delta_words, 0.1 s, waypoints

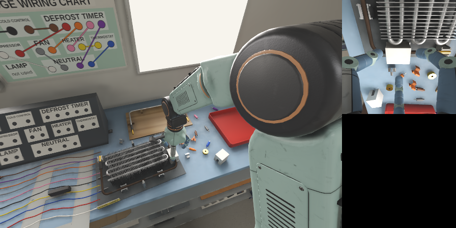R 15 566 372, 0 100 0, 13 0 99, 70, tips 0 -42 147, 38 22 146, -37 22 147. Base. Camera 633, 0 69 72, 100 0 0

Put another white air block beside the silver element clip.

R right 1 down 13 near 1 ccw 1 close 8t500505500i496498500m504498500 B500501500
